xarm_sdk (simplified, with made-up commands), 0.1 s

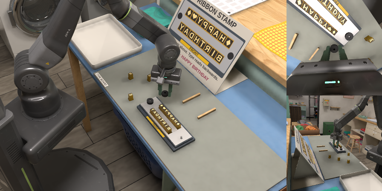R 375 -372 78, 0 1 -100, -36 93 1, 27. Base. Camera -471 -849 1072, 57 39 -72, 56 -83 -1
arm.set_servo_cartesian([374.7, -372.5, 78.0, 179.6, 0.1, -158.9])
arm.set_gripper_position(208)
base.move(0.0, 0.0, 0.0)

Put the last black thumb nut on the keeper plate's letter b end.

arm.set_servo_cartesian([333.4, -420.4, 78.5, 179.9, 0.1, -139.2])
arm.set_gripper_position(0)
base.move(0.0, 0.2, 0.0)
